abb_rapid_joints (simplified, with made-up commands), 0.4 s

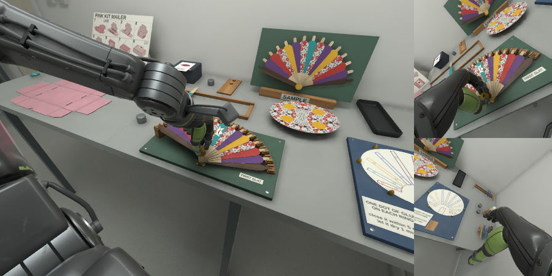R joints 143 63 -97 85 97 -98 22, 439 -386 1163, 0 0 -100, 100 0 0, 96, tips 15 -12 123, 21 106 124, 4 106 125, -13 107 122, -28 104 102. L joints -5 131 17 141 84 -55 85, 365 261 933, 0 0 -100, -98 -21 0, 12, tips 15 -32 124, 24 -57 125, 6 -61 125, -10 -43 56, -22 -41 51. Torso joints 272. Base. Head 35 40. Camera 90 48 1252, 63 45 -64, 58 -82 0
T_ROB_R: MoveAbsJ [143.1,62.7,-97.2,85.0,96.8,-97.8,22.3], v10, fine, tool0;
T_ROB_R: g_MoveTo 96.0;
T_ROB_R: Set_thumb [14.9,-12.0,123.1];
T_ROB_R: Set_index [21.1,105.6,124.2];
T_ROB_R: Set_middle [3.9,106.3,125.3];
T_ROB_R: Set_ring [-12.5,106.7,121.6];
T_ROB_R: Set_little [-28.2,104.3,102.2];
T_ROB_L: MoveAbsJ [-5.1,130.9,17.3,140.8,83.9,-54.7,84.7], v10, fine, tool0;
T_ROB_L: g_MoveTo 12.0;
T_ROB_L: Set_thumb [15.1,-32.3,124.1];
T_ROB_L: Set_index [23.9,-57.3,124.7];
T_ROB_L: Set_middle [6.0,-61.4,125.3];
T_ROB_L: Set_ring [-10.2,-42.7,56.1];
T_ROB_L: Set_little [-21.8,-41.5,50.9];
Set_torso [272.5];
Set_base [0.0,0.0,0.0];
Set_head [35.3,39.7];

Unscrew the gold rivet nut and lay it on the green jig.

T_ROB_R: MoveAbsJ [143.1,62.6,-97.2,84.9,96.8,-97.8,22.3], v10, fine, tool0;
T_ROB_L: MoveAbsJ [-28.2,140.4,41.9,132.2,96.7,-88.5,134.8], v300, fine, tool0;
T_ROB_L: g_MoveTo 0.0;
T_ROB_L: Set_thumb [16.1,-46.4,120.0];
T_ROB_L: Set_index [22.9,-53.3,123.7];
T_ROB_L: Set_middle [6.0,-52.5,122.3];
T_ROB_L: Set_ring [-10.6,-42.7,55.9];
T_ROB_L: Set_little [-21.4,-41.4,50.8];
